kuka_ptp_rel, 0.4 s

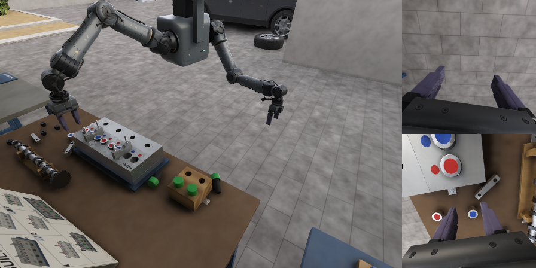R joints 4 126 -74 75 -27 50 -110, 109 -831 968, 0 0 -100, 15 -99 0, 47. L joints 34 -4 -5 64 0 -98 6, 615 183 732, 0 0 -100, 0 100 0, 94. Torso joints 343. Base. Camera 1058 -1025 1526, -53 59 -61, 74 67 1

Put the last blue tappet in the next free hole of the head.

R: PTP_REL {A1 5.62, A2 -4.87, A3 -9.90, A4 -2.18, A5 4.73, A6 -2.83, A7 -1.89}
L: PTP_REL {A1 0.12, A2 -0.01, A3 0.01, A4 -0.16, A5 0.00, A6 0.06, A7 0.00}
